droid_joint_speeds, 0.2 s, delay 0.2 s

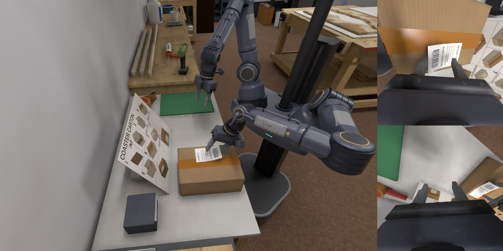R joints 61 0 60 129 -29 42 18, 348 -251 1043, 20 0 -98, 0 100 0, 60. L joints 19 71 66 111 -103 67 -32, 467 -28 953, 36 -24 -90, 75 -50 44, 58. Torso joints 579. Base. Camera 873 329 1591, -44 -59 -68, -78 62 -3

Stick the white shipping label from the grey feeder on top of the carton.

[0.00, -0.01, 0.00, 0.00, 0.01, 0.00, -0.01, 0.46, -0.44, 0.20, -0.13, -0.92, 0.72, 0.64, -0.59, 0.36, -0.001, 0.000, 0.000, 0.00]
